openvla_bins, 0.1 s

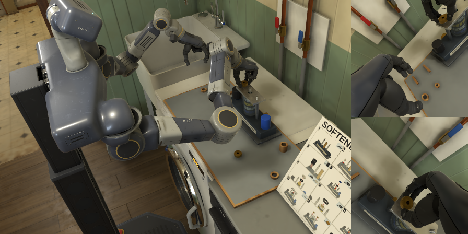R 272 -137 1369, 14 76 64, 82 -45 36, 22, tips 14 28 124, 24 65 125, 7 65 125, -10 40 61, -21 40 55. L 91 -240 1472, 15 75 64, -98 19 0, 60, tips 15 -9 124, 24 -84 125, 7 -85 126, -10 -40 66, -21 -40 59. Base. Camera 1839, -15 -75 -64

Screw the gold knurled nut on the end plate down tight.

128 128 128 135 161 156 19 128 128 128 128 128 128 128 128 128 128 128 128 128 128 128 128 128 128 128 128 128 160 128 128 128 128 128 128 128 128 128 128 128 128 128 128 128 128 128 128
